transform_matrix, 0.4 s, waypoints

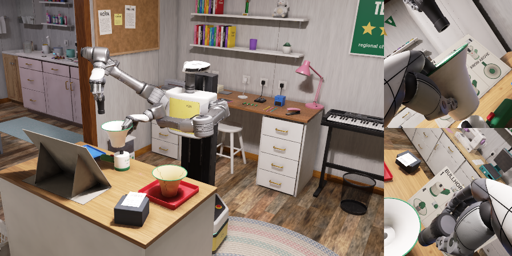R 643 -220 392, 0 0 -100, 92 39 0, 34, tips 15 26 134, 26 76 135, 7 75 135, -11 46 60. L 570 -119 186, 54 -22 -81, -75 30 -59, 0, tips 17 -43 133, 25 -58 135, 6 -59 135, -11 -70 131. Base. Camera 2044 1039 881, -84 -43 -33, -46 88 3
right matrix: -0.393 0.920 -0.002 0.643 0.920 0.393 -0.004 -0.220 -0.003 -0.004 -1.000 0.392; gripper: 0.034; thumb: 0.015 0.026 0.134; index: 0.026 0.076 0.135; middle: 0.007 0.075 0.135; ring: -0.011 0.046 0.060
left matrix: -0.373 -0.752 0.542 0.570 -0.928 0.300 -0.222 -0.119 0.005 -0.586 -0.810 0.186; gripper: 0.000; thumb: 0.017 -0.043 0.133; index: 0.025 -0.058 0.135; middle: 0.006 -0.059 0.135; ring: -0.011 -0.070 0.131
base: 0.000 0.000 0.000

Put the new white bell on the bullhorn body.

right matrix: -0.392 0.920 -0.003 0.643 0.920 0.392 -0.005 -0.220 -0.003 -0.005 -1.000 0.392; gripper: 0.019; thumb: 0.021 0.065 0.119; index: 0.023 0.056 0.129; middle: 0.006 0.054 0.126
left matrix: -0.342 -0.756 0.558 0.571 -0.940 0.278 -0.200 -0.099 -0.004 -0.592 -0.806 0.192; thumb: 0.017 -0.061 0.126; index: 0.022 -0.045 0.130; middle: 0.006 -0.054 0.133; ring: -0.011 -0.068 0.130
